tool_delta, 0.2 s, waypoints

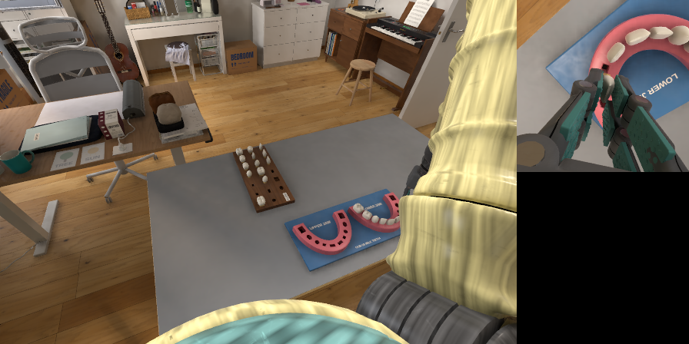R 537 696 541, 0 100 0, -84 0 54, 12. Base. Head -30 45. Camera 811, 0 71 71, 100 0 0

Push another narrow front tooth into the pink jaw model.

R502501524499500499488 B500500500 E499500
